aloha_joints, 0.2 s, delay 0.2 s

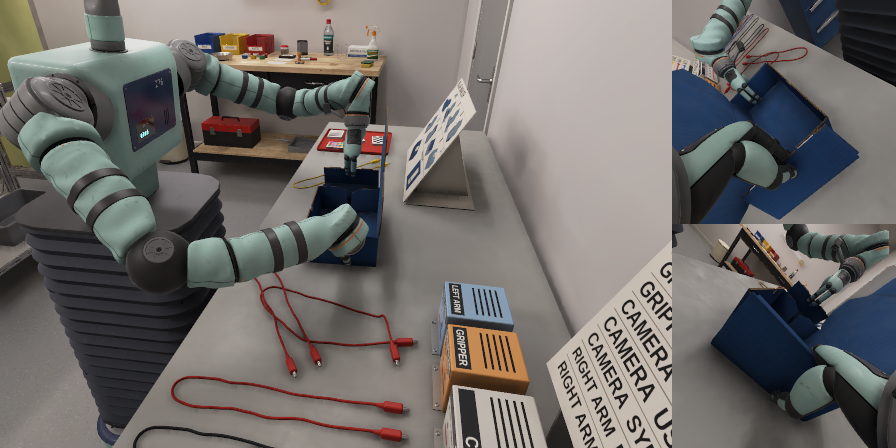R joints 50 37 -43 76 115 -70 -40, 521 -87 13, 3 20 -98, 9 98 20, 4, tips 12 33 102, 18 48 104, 4 50 104. L joints 55 42 -33 91 114 -117 1, 495 177 106, -4 31 -95, -9 95 31, 0, tips 12 -33 104, 18 -42 105, 4 -43 105. Torso joints 271. Base. Camera 584 -822 532, -11 86 -50, 99 13 1
[0.964, 0.732, -0.571, 1.591, 1.996, -2.040, 0.016, 0.00, 0.012, -0.033, 0.104, 0.018, -0.042, 0.105, 0.004, -0.043, 0.105, 0.870, 0.643, -0.750, 1.329, 2.002, -1.226, -0.698, 0.04, 0.012, 0.033, 0.102, 0.018, 0.048, 0.104, 0.004, 0.050, 0.104, 0.271, 0.000, 0.000, 0.000]

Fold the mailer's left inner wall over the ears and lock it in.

[0.743, 0.776, -0.320, 1.574, 2.055, -1.889, -0.306, 0.00, 0.013, -0.038, 0.102, 0.017, -0.039, 0.104, 0.004, -0.042, 0.104, 0.865, 0.626, -0.754, 1.295, 1.996, -1.225, -0.720, 0.01, 0.017, 0.056, 0.090, 0.017, 0.031, 0.096, 0.004, 0.041, 0.100, 0.270, 0.000, 0.000, 0.000]
